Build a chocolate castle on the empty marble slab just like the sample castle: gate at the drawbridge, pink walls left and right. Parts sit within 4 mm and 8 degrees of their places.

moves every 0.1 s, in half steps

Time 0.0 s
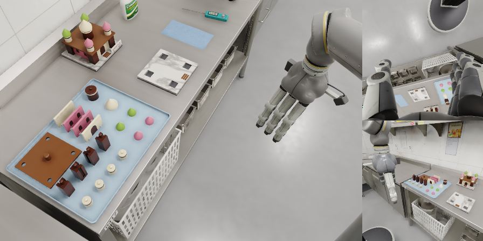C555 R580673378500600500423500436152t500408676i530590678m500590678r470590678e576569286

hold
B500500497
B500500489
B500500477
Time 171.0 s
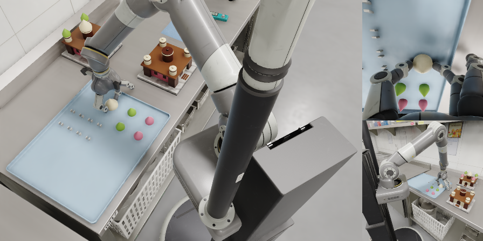C555 R431750444500600500549500587048t500464676i530608670m500535677r470609669e498610425

Ri500492505r500492505
R500502500i500493504r500492505
R500500500i500496502r500492504
R500498500
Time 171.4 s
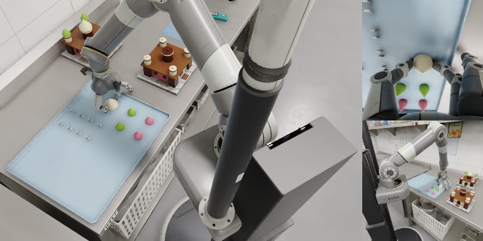C555 R431750444500600500549500587048t500464676i530600675m500535677r470599674e498610425

R501486502i500498501m500483496
R501470502r500497501
R505444503
R512424508
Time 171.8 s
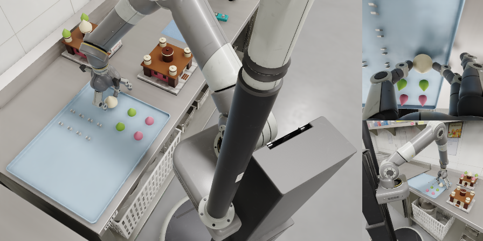C555 R432743444500600500549500587048t500464676i530598675m500534677r470595676e500605423

R527416524e550454489
R544420536e559458494
R558428548
R565436556
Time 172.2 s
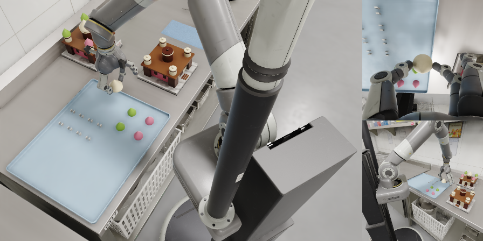C555 R440726452499600500549500587048t500464676i530598675m500534677r470594676e512595420

R570446559
R571454561
R574462564
R577464564e551490503
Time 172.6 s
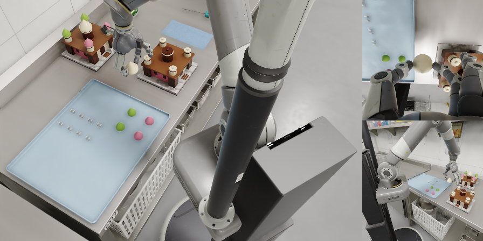C555 R456715465499600500549500587048t500464676i530598675m500534677r470594676e524590419

R577470564e549494507
R579474568e543496506
R577478569e539498507
R578482566e536502510
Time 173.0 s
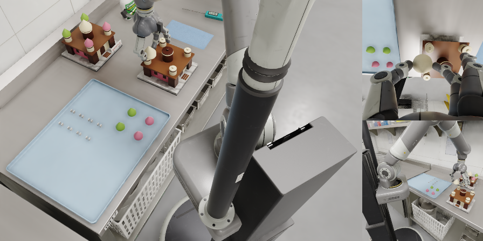C555 R471710478500600500549500587048t500464676i530598675m500534677r470594676e534589421

R575490563e533506512
R568498556e528510513
R547506540502498499500e518512514
R525512521
